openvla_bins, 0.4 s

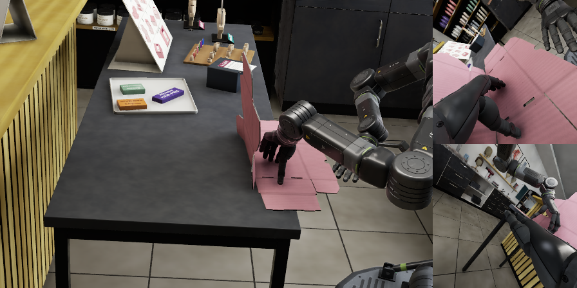R 386 133 1882, -29 96 -8, -35 -18 -92, 30, tips 55 104 75, 27 144 97, 4 153 102, -18 144 97, -40 123 85. L 159 64 1746, -23 86 45, 3 47 -88, 96, tips 16 14 121, 22 -102 125, 4 -106 126, -12 -107 121, -28 -103 103. Base. Camera 1614, 7 -90 -43

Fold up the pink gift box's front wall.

114 129 128 128 130 129 79 128 128 128 128 128 128 128 128 128 128 128 128 128 128 128 124 118 124 129 121 124 243 126 128 128 128 127 128 128 127 128 128 128 128 128 128 128 128 128 128
